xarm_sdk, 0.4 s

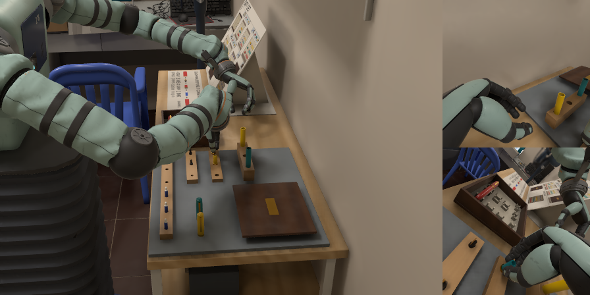R 477 43 40, 2 9 -100, 18 98 9, 2, tips 13 31 104, 20 47 105, 5 44 105. L 554 145 94, -18 -69 -70, -97 26 0, 17, tips 13 -24 105, 20 -54 106, 5 -54 105. Base. Camera 392 -1082 661, 8 87 -48, 100 -9 0
right.set_servo_cartesian([477.3, 42.7, 40.0, 174.9, 0.4, 169.7])
right.set_gripper_position(21)
right.move_thumb(13.1, 31.1, 103.8)
right.move_index(19.6, 47.3, 104.7)
right.move_middle(5.3, 44.1, 104.8)
left.set_servo_cartesian([553.7, 145.4, 94.4, -179.7, -45.2, -105.3])
left.set_gripper_position(180)
left.move_thumb(13.0, -24.5, 104.8)
left.move_index(20.0, -54.3, 105.7)
left.move_middle(4.8, -54.0, 105.3)
base.move(0.0, 0.0, 0.0)

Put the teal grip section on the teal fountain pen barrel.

right.set_servo_cartesian([478.0, 41.8, 82.0, 174.9, 0.4, 169.7])
right.set_gripper_position(0)
right.move_thumb(13.7, 38.2, 101.6)
right.move_index(18.8, 44.0, 103.5)
right.move_middle(4.7, 41.0, 102.7)
left.set_servo_cartesian([553.6, 145.4, 94.5, -179.7, -45.2, -105.4])
left.set_gripper_position(372)
left.move_thumb(13.0, -15.5, 104.9)
left.move_index(20.0, -63.3, 105.7)
left.move_middle(5.8, -64.0, 105.3)
